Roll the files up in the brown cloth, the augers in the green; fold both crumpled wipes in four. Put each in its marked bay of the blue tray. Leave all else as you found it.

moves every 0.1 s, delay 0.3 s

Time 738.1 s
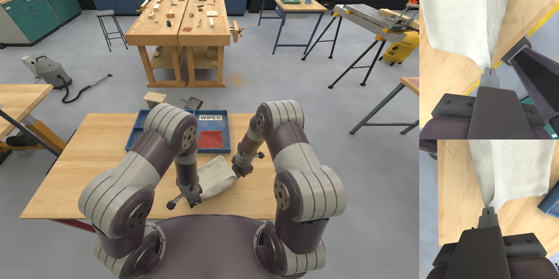C552 R537693342500600500451500587003e539570318 L480693310500600500549500413002e479565308 E500552

hold
hold
hold
R499499500
hold
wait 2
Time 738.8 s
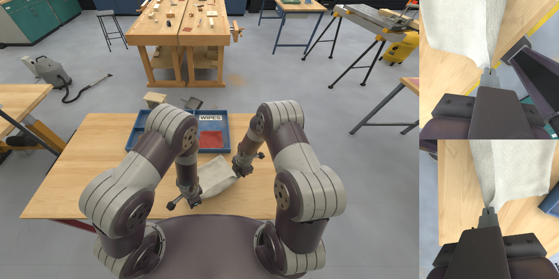C552 R537693342500600500451500587003e539570318 L480693310500600500549500413002e480566308 E500552

R498499503500502500500 L498499503500499500500
R495498509500504500500 L495498508500497500500
R491497515500506500500 L492497514500494500500
R489496519500507500500 L490496518500492500500
R488496521500508500500 L490496519500492500500
R488497521500508500500 L491498519500491500500
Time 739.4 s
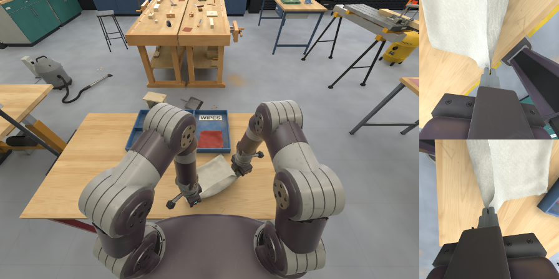C552 R536693343500600500453500588003e539571319 L480693311500600500550500413002e478566309 E500552

R489500520501509500500 L490500519500490500500
R489502520501510501500 L490502520501490500500
R488503521501510501500 L491503520501490500500
R488503521500510500500 L491504519500490500500
R489505520500511500500 L490505520500490500500
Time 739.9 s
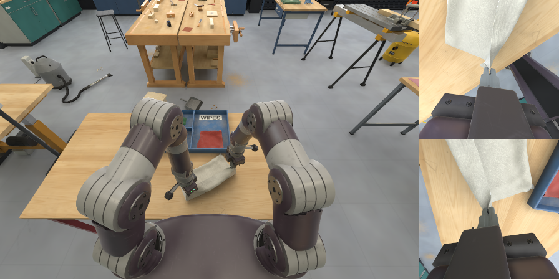C552 R530692355501600500468501595003e535574322 L474692322500600499564500423002e471565313 E500552

R490507519501511500500 L490508519500490500500
R490509518501510500500 L491510518501489500500
R491512517500510501500 L492512518501489500500
R491513517500511501500 L492512518501489500500
R492513518501511500500 L493513518500489501500
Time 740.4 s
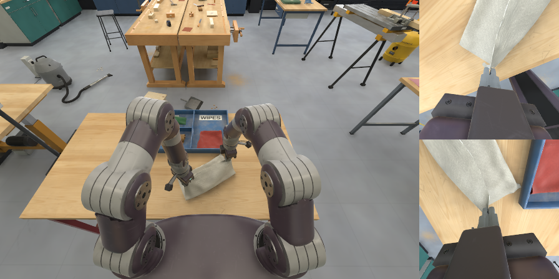C552 R524695367500600500487500599003e532581327 L469695334500600499578499437002e466569319 E500552

R493515515501510500500 L494515515500490501500
R494517513501510500500 L494517513501491500500
R494519512501510500500 L495518513501491500500
R494519512501509500500 L496519512501490500500
R496520510501508501500 L496520510501491500500
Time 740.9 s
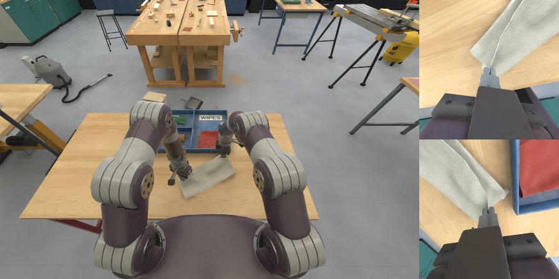C552 R520702376500600499507501600003e530593332 L465702343500600499589500454002e463577326 E500552

R497521507501507501500 L497521508500493500500
R498517505500506500500 L498517505500495500500
R498512503500504500500 L499512503501496500500
R499505501 L500505501
hold
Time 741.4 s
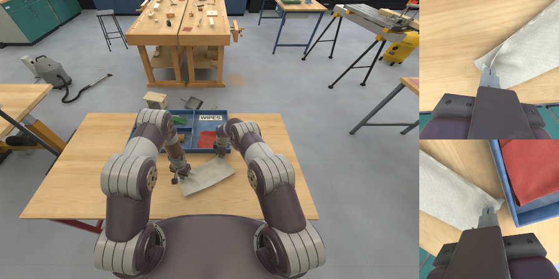C552 R517714383500600500523500597003e528607335 L462714350500600499595500469002e461589331 E500552

hold
hold
R500504501 L499503500
R500507502 L498507500
R500508503 L498509500
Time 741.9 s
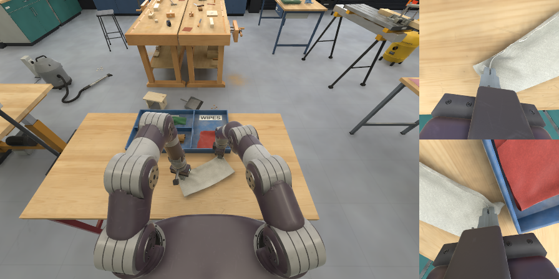C552 R516717384500600500527500596003e528611336 L462717351500600500596500472002e461592332 E500552

R500507503 L498508500
R500505501
hold
L500499498
hold
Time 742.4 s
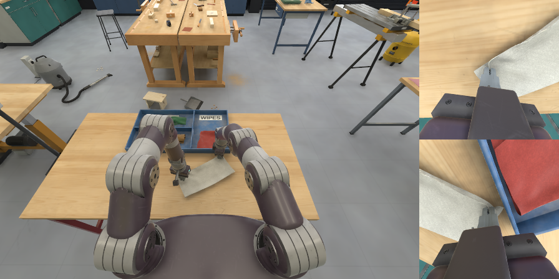C552 R516721385500600500527500596003e528616336 L461721351500600500596500472002e460596333 E500552

hold
hold
R501499499500500500517 L500500500500499500518
hold
L500499499500500500500
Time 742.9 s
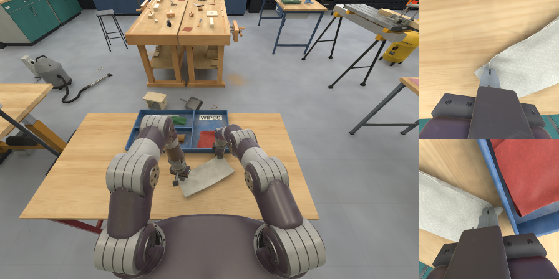C552 R516721386500600500527500596003e528616336 L461721351500600500596500472002e460596333 E500552

hold
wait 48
R501499502 L499498500
R502497506 L497497500
R502493508 L496493501500501500500
R502489508500501500500 L496489501500502500500
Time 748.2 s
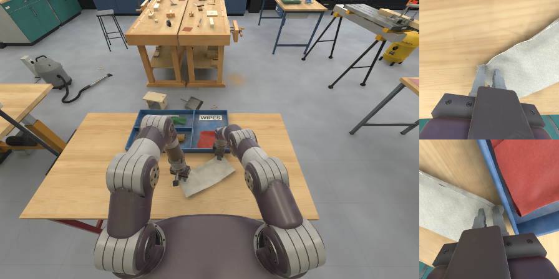C552 R516721386500600500527500596019e528616336 L461721351500600500596500473020e460596334 E500552

R501483506501502500500 L498485501500504500500
R501482500501503500500 L500484501500507500500
R500481496501504500500 L502483502500509500500
R500482493500505500500 L503483502500509500500
R500482493500505500500 L503483501500510500500
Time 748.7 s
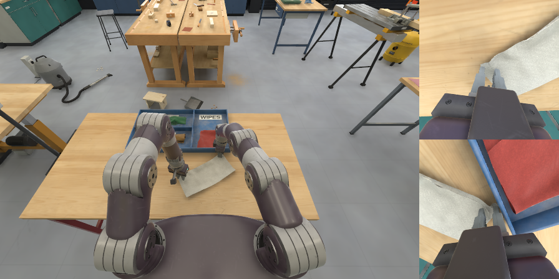C552 R517717389500600499528501596019e529616337 L459717352500600500595500470020e458592333 E500552

R500483493500505500500 L503483501500510500500
R500486493500504500500 L503487501500508500500
R500490495500503500500 L502491500500505500500
R500495497 L501494500500503500500
hold
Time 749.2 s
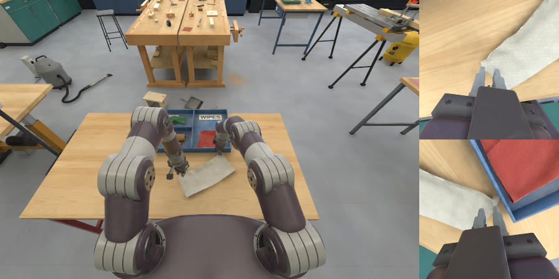C552 R517708386500600500536500593020e529605335 L460708353500600500588500453020e459584330 E500552

hold
L500500499
R500499499500500500540 L500500499500500500540
R500499496500501500540 L501499500500503500540
R500499493500503500537 L503499501500508500536
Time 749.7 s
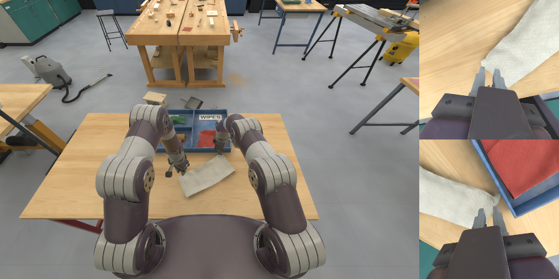C552 R517706385500600500539500592020e529602335 L461706354500600500586500449020e459582329 E500552

R500499490500504500500 L505499502500513500500
R500498488500505500500 L507499503500516500500
R500499486500506500500 L507499504500517500500
R500499486500506500500 L507499504501517500500
R499499486500506500500 L507499504501517500500
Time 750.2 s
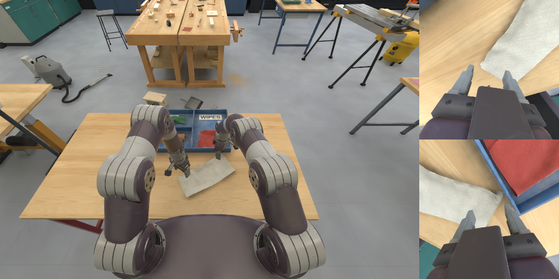C552 R517706382500600500543500590068e528600334 L462706355500600500578500437068e460583330 E500552

R499499486500506500500 L507499504500517500500
R500499486499506500500 L507499504500517500500
R500499487499505500500 L507499503500517500500
R500499486500505500500 L507499503500517500500
R499499486500506501500 L507499504500518500500
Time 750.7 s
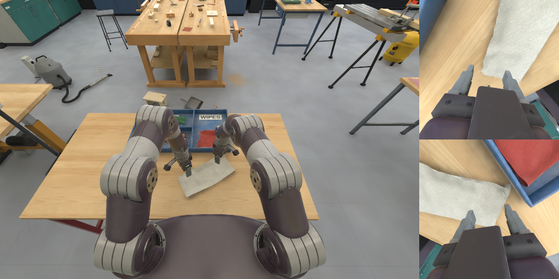C552 R516706375500600500553499585068e527595332 L466706357500600500553500415068e463584330 E500552

R498500486500506500500 L507500504501518500500
R498501487500506500500 L508501504501517500500
R497501486500506500500 L508501504500517500500
R497502486500506500500 L508501504500517500500
R497502486500505500500 L508502504500517499500
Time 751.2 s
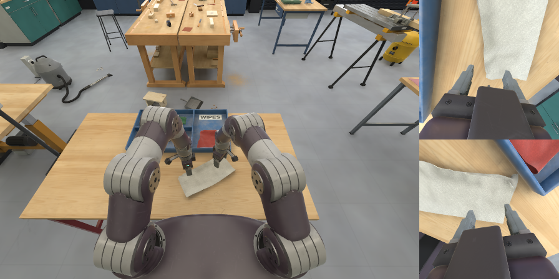C552 R516706368500600500562500579068e527592330 L470706360500600500522500403068e465585330 E500552

R496502486500505500500 L508503504500517499500
R496502487500506500500 L509502504500517500500
R497502486499506500500 L509501504501517500500
R497502486500506501500 L508502504501517500500
R496502486500506501500 L508502505500517500500
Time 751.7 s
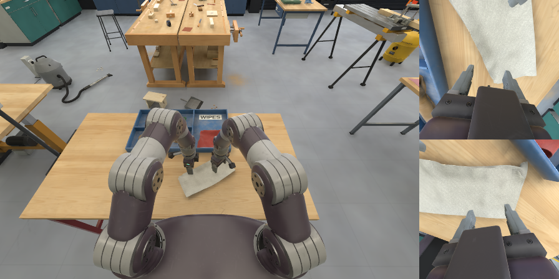C552 R514707361500600500570499571068e525590328 L474707363500600500490500401068e468588331 E500552

R496502486500505500500 L508502504500517500500
R496502486500505500500 L509502504500518500500
R495503488500506500500 L509503504501518500500
R494505489500505500500 L509504504501517499500
R492506490500504500500 L509506504500517499500
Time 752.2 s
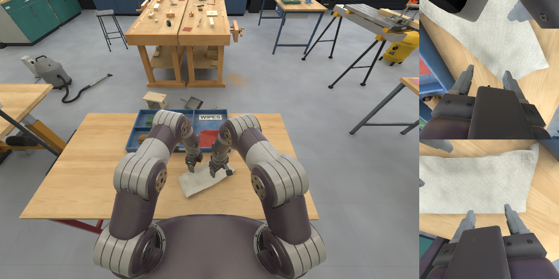C552 R512709354500600500577500563068e522589326 L479709365500600500458500409068e471590332 E500552

R491506490500505500500 L510506504500517500500
R491506491500505500500 L510507504500517500500
R492507491500504500500 L510506504500517500500
R491507491500504501500 L510507504501517500500
R492508491500504501500 L509509504501516500500
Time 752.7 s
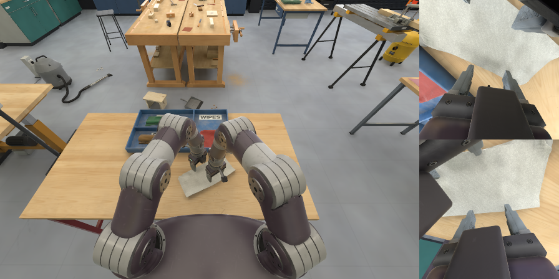C552 R508712349501600500583499555068e519591324 L484712368500600500431500428068e474595333 E500552

R494511493500503500500 L507511503500512499500
R495513496500502500500 L505512502500507499500
R497508498 L502508501501503500500
R500502499500501500500 L501502500501501500500
hold
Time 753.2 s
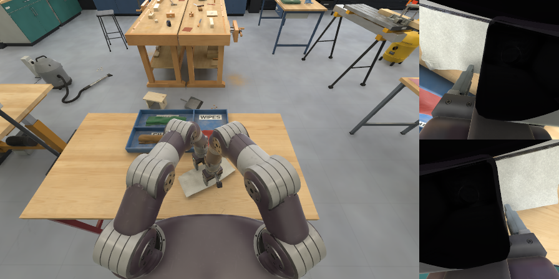C552 R503718345500600500587500550068e515595323 L488718370500600499414500449068e477601334 E500552

R500499499
hold
hold
L499499499
hold
hold
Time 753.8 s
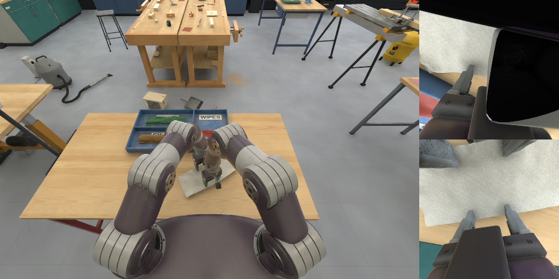C552 R503719345500600500587500549068e514597323 L489719371500600500413500451068e477604334 E500552

hold
R501500499 L500500499
R501502498 L500501498
R501503498 L499503497
R501504498 L499504496
R501504498 L499505497
R501504498 L500505497
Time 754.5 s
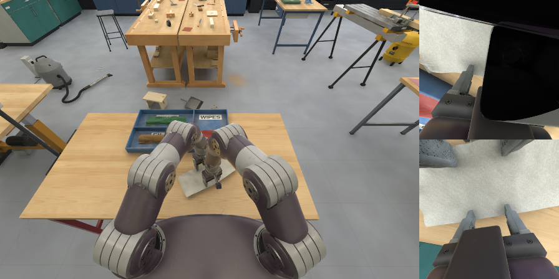C552 R503720345500600500587500549068e514597323 L489720371500600500413500451068e477604334 E500552

R501503499 L500504498
R500503499
L500502498
hold
hold
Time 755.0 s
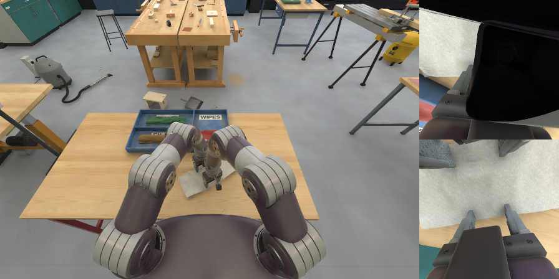C552 R504722345500600500587500549068e514599324 L488722370500600500413500451068e477606334 E500552

hold
R501501499500500500497 L500502499500500500497
hold
L500502498499500500497
R500501499500500500497
L500502499500500500497
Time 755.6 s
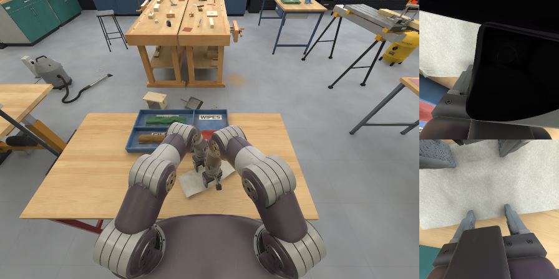C552 R504722345500600500587500549067e514599324 L488722370500600501413500451065e477606334 E500552

R500501499500500500497
L500502498500500500497
R501501499500500500497
L500502499500500500497
R500501499500500500497
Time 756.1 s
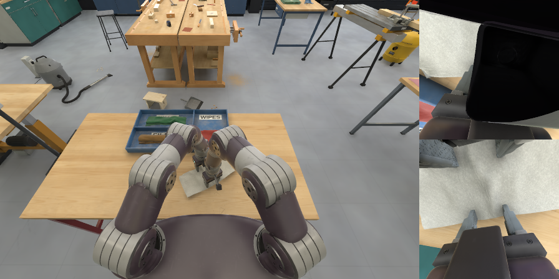C552 R503722345500600500587500549060e514599324 L488722370500600500413500451060e477606334 E500552

L500502498500500500497
R500501499500500499497
L500502499499500500497
R501501498500500500497
L500502498500500500497
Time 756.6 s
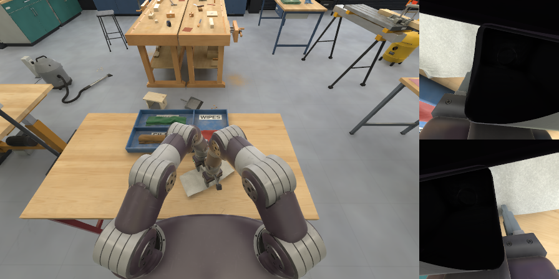C552 R504722345500600500587500549054e514599324 L488722370500600501413500451052e477606334 E500552

R501501499500500500497
hold
hold
hold
hold
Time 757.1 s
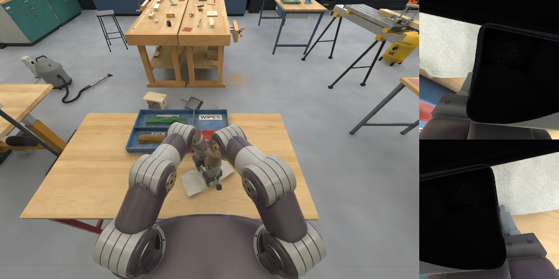C552 R504722345500600500587500549046e514599324 L488722370500600500413500451047e477606334 E500552

R501501499500500500497 L499502499500500500497
hold
R500501499500500499497 L500502498499500500497
hold
R500501499500500500497 L500502499500500500497
hold
R501501498500500500497 L500502498500500500497
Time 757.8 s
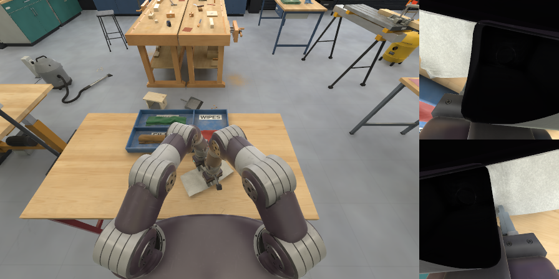C552 R504722345500600500587500549041e514599324 L488722370500600500413500451042e477606334 E500552

hold
R501501499500500500497 L500502498500500500497
hold
R501501499500500500497 L500502498499499500497
hold
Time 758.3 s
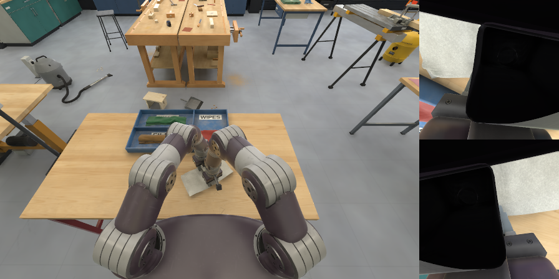C552 R503722345500600500587500549035e514599324 L488722370500600500413500452037e477606334 E500552

R500501499499500499497 L500502499500500500497
hold
R500501498500500500497 L499502499500500500497
hold
R501501499500501500497 L500502498500500500497
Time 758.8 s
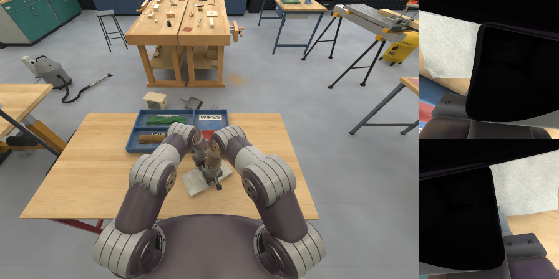C552 R504722345500600500587500549028e514599324 L488722370500600500413500451029e477606334 E500552

hold
R501501498500500500497 L500502499500500500497
hold
R501501498500500500497 L500502499500500500497
hold
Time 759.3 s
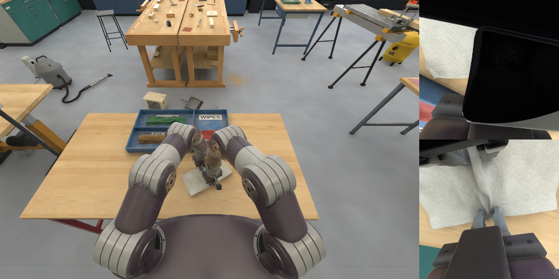C552 R504722345500600500587500549023e514599324 L488722370500600500413500451025e477606334 E500552

R500501498499500500497 L499502498500500500497
hold
R501501499500500499497 L500502499499500500497
hold
R500501498500500500497 L500502499500500500497
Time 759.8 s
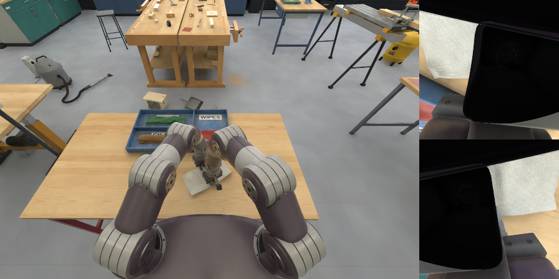C552 R504722345500600500587500549016e514599324 L488722370500600501413500451018e477606334 E500552

hold
R501501498500500500497 L500502498500500500497
hold
L499502499
hold
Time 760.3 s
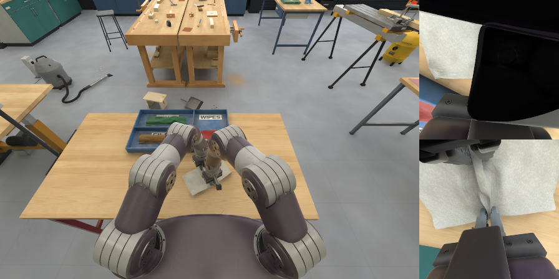C552 R503722345500600500587500549012e514599324 L488722370500600500413500451015e477606334 E500552

hold
R501501498499500500495 L500502499500500500493
R501501498499500500495 L500502499500500500493
R501502498 L500502499500500501495
hold
hold
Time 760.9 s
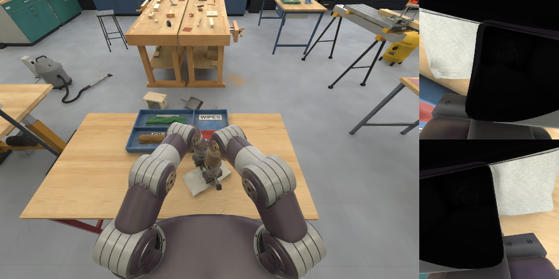C552 R503722345500600500587500549007e514599324 L488722370500600500413500451011e477606334 E500552

hold
hold
R500496498 L500496499
R500489498 L500489499
R500481497 L501480500
R499474497 L501474500
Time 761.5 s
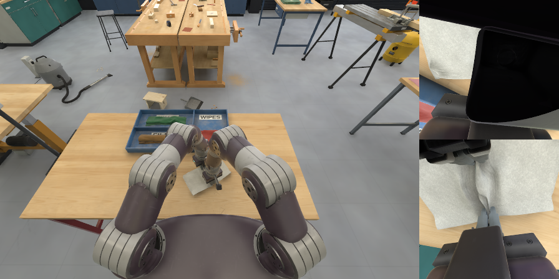C552 R503722345500600500587500549007e514599324 L488722370500600500413500451005e477606334 E500552

R500472498500499499500 L501471499500499500500
R501472499500498499500 L500471499500498500500
R501472500500497500500 L499471500500497500500
R501472500500497500500 L498471500500497500500
R503472501499496500500 L498472499500496500500
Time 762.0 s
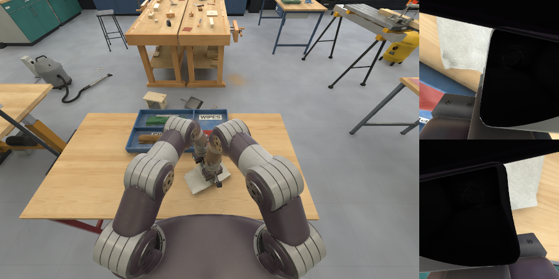C552 R503712345500600500587500549007e515590322 L489712370500600500413500451004e477596332 E500552

R504472502499494500500 L498472499500494500500
R505473504500491499500 L498473499500491500500
R507474506500488499500 L497473500499488500500
R507475508500487500500 L497474500499487500500
R507477509500488500500 L497477500500487500500
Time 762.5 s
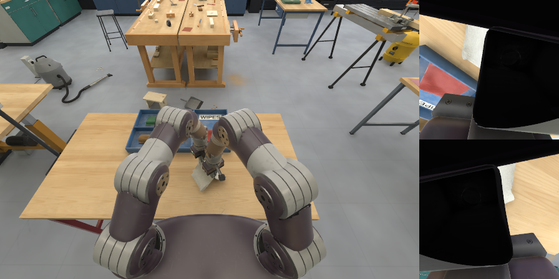C552 R504698345500600500584500555007e518577318 L488698369500600500416500445004e475584329 E500552

R507482509500487499500 L498481500500487501500
R507486510500487499500 L498485499500487501500
R507488511500487500500 L499488500500487500500
R507488511500487500500 L499488500500486500500
R507488511500487499500 L499488499500486500500
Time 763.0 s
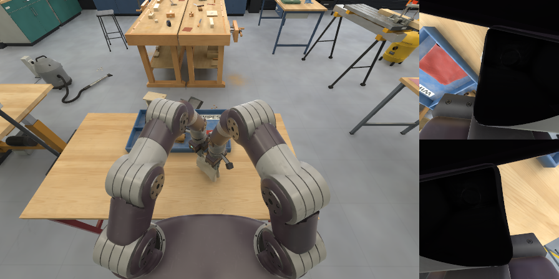C552 R508684350500600500568500574006e523569315 L487684370500600500432500426004e473575325 E500552

R507487511500486499500 L499487499500487500500
R507488511500486500500 L499488500499487500500
R507490512501487500500 L500490499499487500500
R505492513501487500500 L501491500500487500500
R504493513500487499500 L501492500500487500500
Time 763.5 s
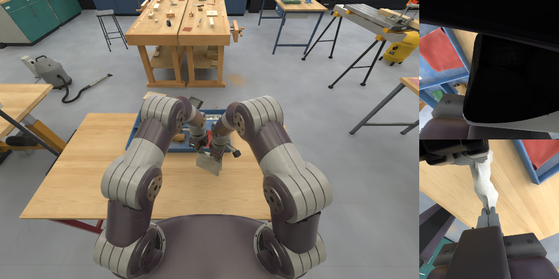C552 R512678356500600500547500588006e526566316 L486678370500600501453501412004e472570323 E500552

R504493513500487499500 L500493500500486500500
R504493513500486500500 L500493500500486501500
R504493513500486500500 L501493499500487501500
R504493513501487500500 L502494499500488500500
R504494510501490500500 L501495499500490500500
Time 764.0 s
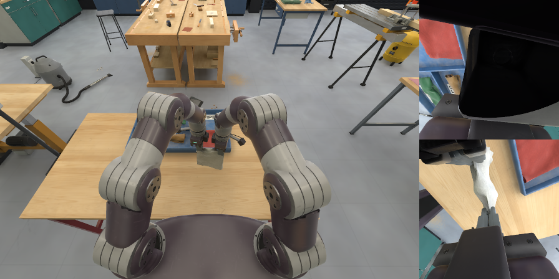C552 R515673364500600500524500597006e529566318 L486673370500600500477500403004e471568322 E500552

R503496507500493499500 L500496499500492500500
R501497503500496499500 L499497499
hold
hold
hold
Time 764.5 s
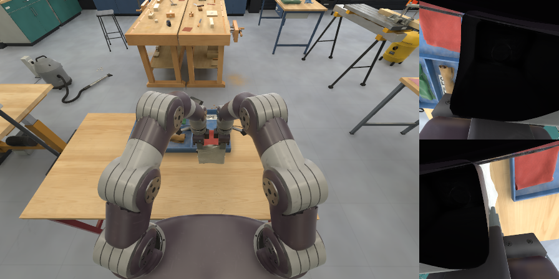C552 R516671370500600500503500600006e530568320 L487671371500600500498500400004e472567321 E500552

hold
hold
B503500500
B511500500
B523499500
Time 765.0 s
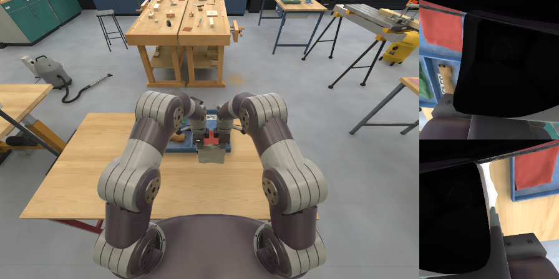C552 R516670370500600500501500600006e530568320 L487670371500600500499500400004e472567321 E500552

B535499499
B545498499
B551498499
B554498499
B555498499
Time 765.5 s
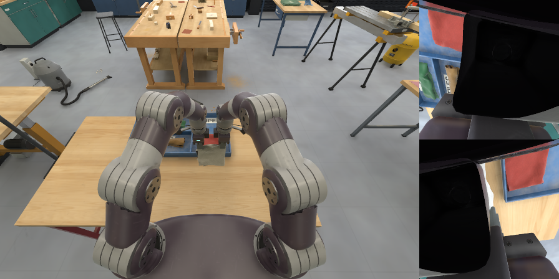C552 R516670372500600500501500600006e530568320 L487670372500600501499501400004e471567321 E500552

B552498499
B546499499
B537499500
B526499500
B514499500
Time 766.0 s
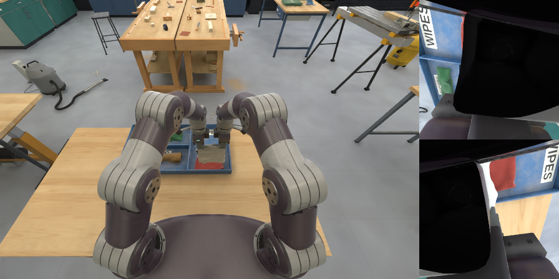C552 R516671370500600500501500600006e530568317 L487671370500600500499500400004e471567317 E500552

hold
hold
hold
hold
hold
